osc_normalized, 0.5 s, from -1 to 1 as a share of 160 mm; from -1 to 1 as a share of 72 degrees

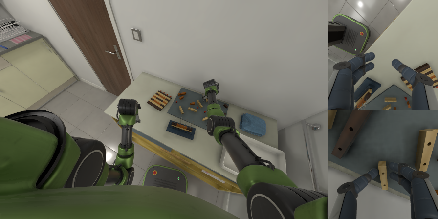R 779 -227 32, 16 8 -98, -44 90 0, 21, tips 0 -19 146, 12 19 146, -12 20 146. L 414 267 156, 0 0 -100, 92 39 0, 35, tips 0 27 146, 12 -25 147, -12 -26 147. Base. Camera 103 15 800, 53 11 -84, 21 -98 0

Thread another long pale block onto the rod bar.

[0.002, -0.002, -0.010, 0.000, 0.000, 0.000, 1.00, 0.000, 0.015, -0.005, 0.000, -0.002, 0.002, 0.000, -0.035, 0.000, 0.000, 0.000, 0.000, 0.000, 0.000, 0.000, 0.44, 0.000, 0.000, 0.000, 0.000, 0.000, 0.000, 0.000, 0.000, 0.000, 0.000, 0.000, 0.000]
